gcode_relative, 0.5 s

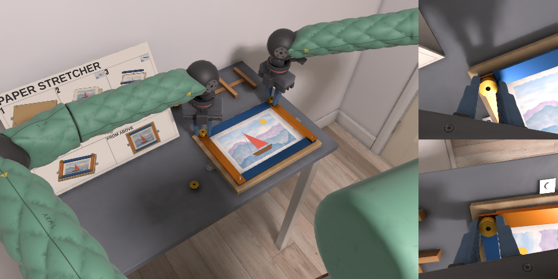R 732 -339 846, 0 0 -100, -98 -20 0, 23. L 704 -70 848, 1 0 -100, -48 -88 0, 25. Base. Camera 70 242 1640, 57 -30 -76, -46 -89 1

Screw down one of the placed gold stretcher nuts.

T1 G91 G1 X0.7 Y-0.6 Z-0.1 A0.0 B0.0 C-21.5 S38.5
T2 G91 G1 X0.0 Y0.0 Z0.0 A0.0 B0.0 C-21.7 S39.5
M100 (base) -0.1 -0.1 0.0
